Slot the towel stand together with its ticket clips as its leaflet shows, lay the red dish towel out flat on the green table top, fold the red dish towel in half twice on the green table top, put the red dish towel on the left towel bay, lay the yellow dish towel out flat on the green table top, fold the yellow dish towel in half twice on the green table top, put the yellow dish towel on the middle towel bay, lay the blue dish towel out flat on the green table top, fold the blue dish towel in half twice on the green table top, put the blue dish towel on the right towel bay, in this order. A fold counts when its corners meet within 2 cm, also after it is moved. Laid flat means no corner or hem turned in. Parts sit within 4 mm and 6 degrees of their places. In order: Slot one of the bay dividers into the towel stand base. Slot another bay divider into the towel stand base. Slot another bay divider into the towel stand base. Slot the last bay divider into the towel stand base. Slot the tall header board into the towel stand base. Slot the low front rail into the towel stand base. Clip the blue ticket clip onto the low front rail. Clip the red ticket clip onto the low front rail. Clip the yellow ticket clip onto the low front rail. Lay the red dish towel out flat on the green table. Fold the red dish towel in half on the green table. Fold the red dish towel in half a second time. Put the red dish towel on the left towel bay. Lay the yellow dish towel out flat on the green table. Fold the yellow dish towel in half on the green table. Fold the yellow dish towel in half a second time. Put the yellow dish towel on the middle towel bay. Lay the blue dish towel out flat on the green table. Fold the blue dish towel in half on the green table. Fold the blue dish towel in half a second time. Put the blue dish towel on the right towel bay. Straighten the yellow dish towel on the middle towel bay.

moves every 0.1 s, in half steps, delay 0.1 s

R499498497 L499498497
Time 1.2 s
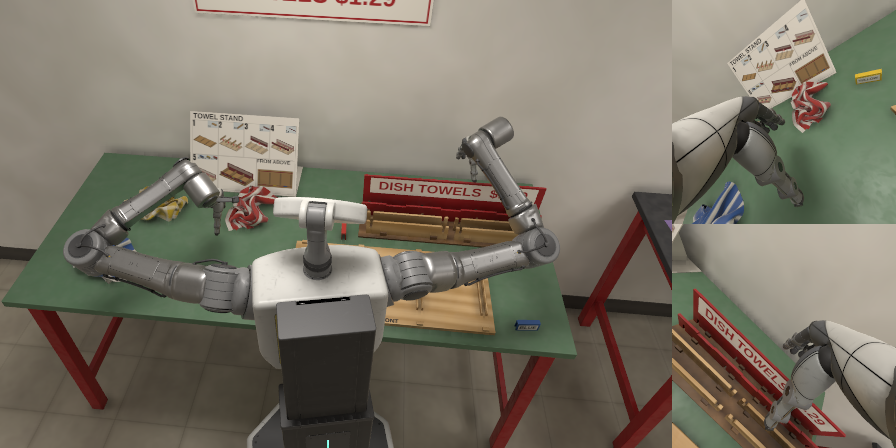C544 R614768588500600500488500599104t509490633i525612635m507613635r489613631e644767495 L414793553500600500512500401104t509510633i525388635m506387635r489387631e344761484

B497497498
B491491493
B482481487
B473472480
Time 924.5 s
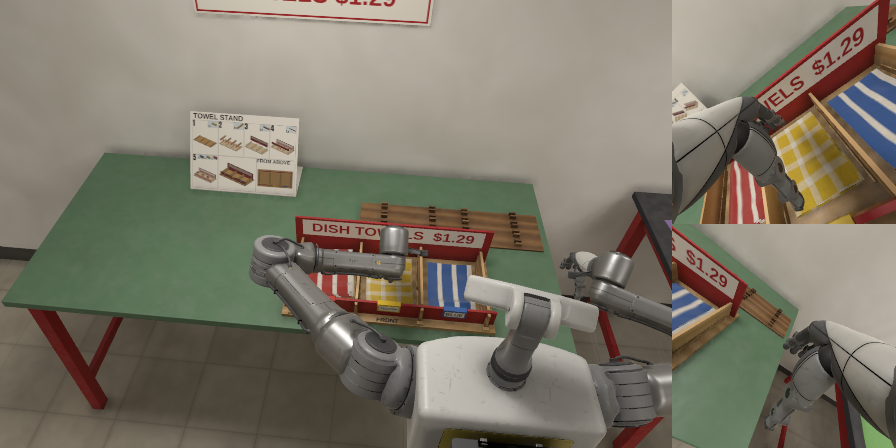C544 R674792487501600505511495599104t509490633i525612635m507613635r488613632e731745391 L550806517500600499490499401104t509512632i524390636m506387635r488386631e465740459

L411464486503500499500
L407466486503500499500
L405472485503500499500e437458436
L402476486503500499500
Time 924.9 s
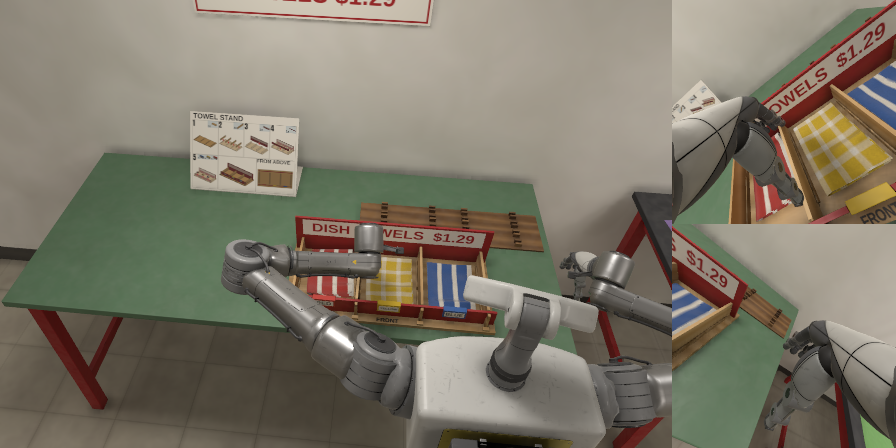C544 R674792486501600505511495599104t509490633i525612635m507613635r488613632e731745391 L532799515500600502490502401104t509510633i524390636m506387635r489387631e450732446

L405478485503500499500
L410482483503500499500
L420484487
L441488490502500501500
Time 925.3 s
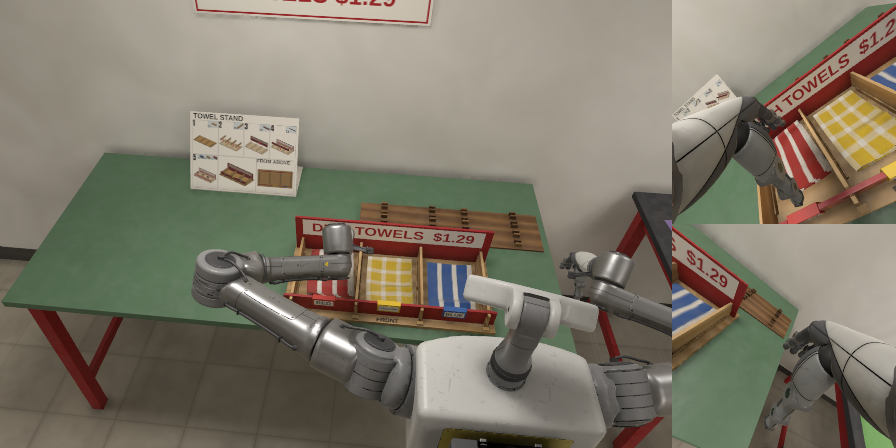C544 R674792486501600505511495599104t509490633i525612635m507613635r488613632e731745391 L514795512501600504489504401104t509510633i524390636m506387635r489387631e439724431

L465492494
L484496496
hold
hold
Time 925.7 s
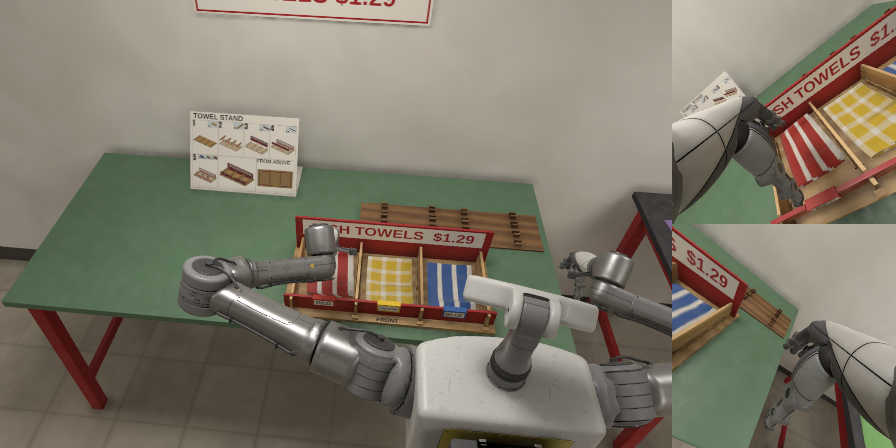C544 R674792487501600505511495599104t509490633i525612635m507613635r488613632e731745391 L503793510501600505489505401104t509510633i524390636m506387635r489387631e435720424

hold
L499498497
B499500500
B493500500
B481500500
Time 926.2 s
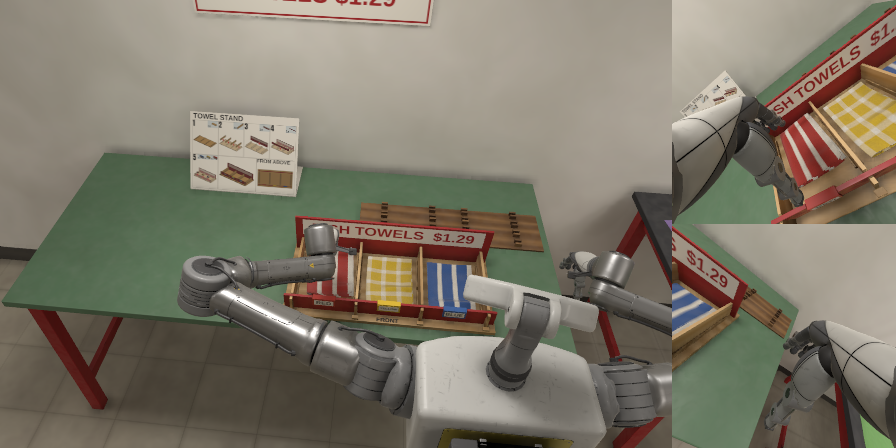C544 R674792486501600505511495599104t509490633i525612635m507613635r488613632e731745391 L503793510501600505489505401104t509510633i524390636m506387635r489387631e435720423

R500496493500498500500 B466500500
B454500500
B445500499
B440500499
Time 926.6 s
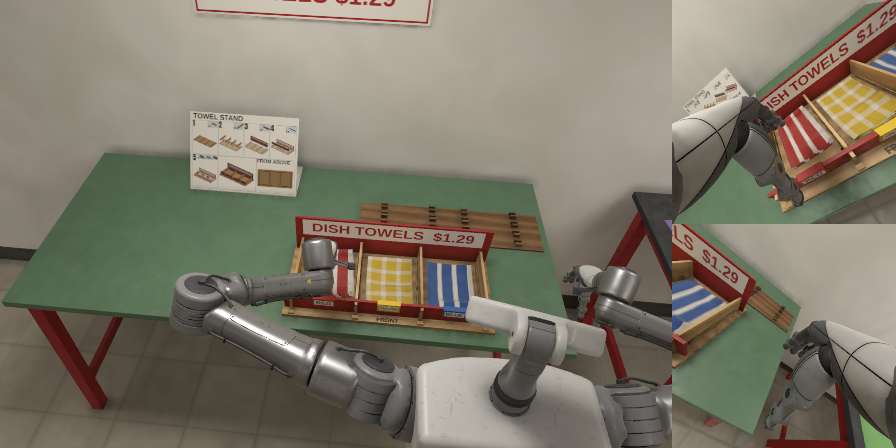C544 R672792471501600505510495599104t509490633i525612635m507613635r488613632e730744378 L501792494501600505489505401104t509510633i524390636m506387635r489387631e434720410

B438500500
B440500500
B445500500
B455500500
